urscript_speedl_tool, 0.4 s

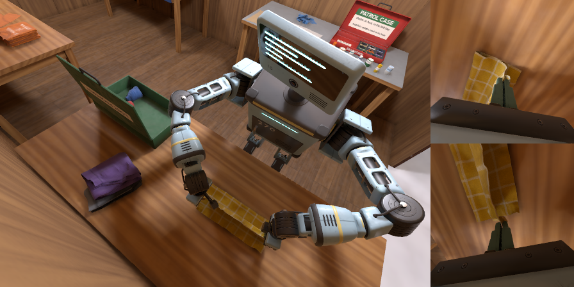R 35 844 327, 12 98 15, -53 19 -82, 2. L 306 853 174, 3 100 4, -38 5 -92, 2. Base. Camera 941, 9 81 58, 99 -11 0

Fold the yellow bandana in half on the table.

speedl(in_tool([0.004, 0.048, 0.050, 0.18, -0.01, -0.03]), a=5) # right
rq_move(255) # right
speedl(in_tool([-0.004, 0.033, 0.052, 0.10, 0.03, -0.12]), a=5) # left
rq_move(255) # left
set_base([0.000, 0.000, 0.000])
